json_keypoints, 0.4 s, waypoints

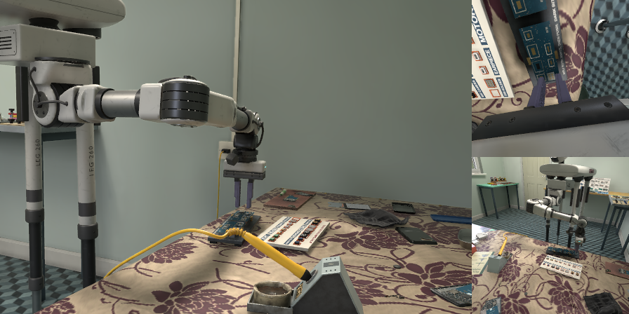R 509 388 54, 0 0 -100, -92 -40 0, 21. Base. Camera 1211 -631 332, -58 81 -12, 81 59 4
{"arm": {"points": [509.4, 388.1, 173.8, 527.7, 395.7, 53.7, 490.3, 379.4, 53.9]}, "base": [0.0, 0.0, 0.000]}

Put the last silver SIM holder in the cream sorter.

{"arm": {"points": [509.5, 388.2, 160.9, 526.7, 394.4, 40.5, 489.1, 378.4, 41.3]}, "base": [0.0, 0.2, 0.000]}
